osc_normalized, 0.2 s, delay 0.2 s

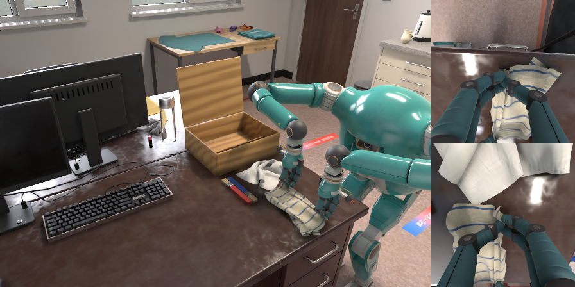R 454 -87 34, 0 0 -100, -100 -2 0, 0, tips 0 -6 145, 12 5 147, -12 3 146. L 475 103 36, 0 -1 -100, 100 0 0, 0, tips 0 5 145, 12 -4 146, -12 -3 146. Base. Camera 1255 599 810, -48 -72 -51, -83 55 1

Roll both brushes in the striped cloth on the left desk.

[0.069, 0.001, 0.161, -0.003, -0.006, 0.001, 1.00, 0.000, 0.000, 0.000, 0.000, 0.000, 0.000, 0.000, 0.000, 0.000, 0.050, 0.002, 0.167, -0.004, -0.031, -0.001, 1.00, 0.000, 0.000, 0.000, 0.000, 0.000, 0.000, 0.000, 0.000, 0.000, 0.000, 0.000, 0.000]
